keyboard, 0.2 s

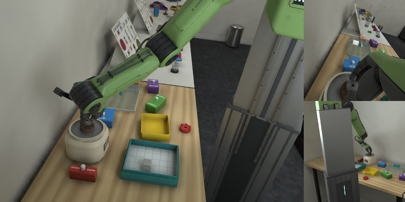R -171 541 685, -27 95 12, 32 -3 95, 22, tips 16 29 124, 24 66 125, 6 65 125, -10 40 61. Base. Camera 683, 5 54 84, 100 -10 0

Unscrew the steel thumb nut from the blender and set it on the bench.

> a1 w1 k1 q21 l7 x15 thumb 0 3 -1 index 0 -3 -1 middle 0 -2 0 ring 0 0 -2
